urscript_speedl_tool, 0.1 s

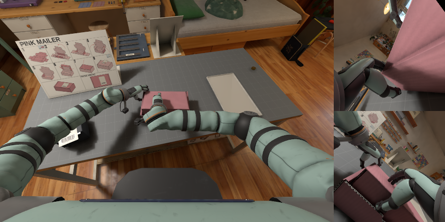R -43 526 367, 1 95 31, 1 -31 95, 61, tips 13 2 104, 18 76 105, 3 77 105. L -124 582 480, 35 88 31, -66 47 -59, 44, tips 12 -11 105, 18 -68 105, 4 -68 105. Base. Head 0 55. Camera 625, 0 84 54, 100 0 0

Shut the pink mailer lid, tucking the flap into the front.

speedl(in_tool([0.000, -0.027, -0.013, 0.66, 0.03, 0.00]), a=5) # right
rq_move(68) # right
set_thumb([0.000, -0.034, 0.000]) # right
set_index([0.000, 0.021, 0.000]) # right
set_middle([0.000, 0.020, 0.000]) # right
speedl(in_tool([0.000, 0.000, 0.000, 0.00, 0.00, 0.00]), a=5) # left
rq_move(116) # left
set_thumb([0.000, 0.000, 0.000]) # left
set_index([0.000, 0.000, 0.000]) # left
set_middle([0.000, 0.000, 0.000]) # left
set_base([0.000, 0.000, 0.00])
set_head([0.00, 0.00])
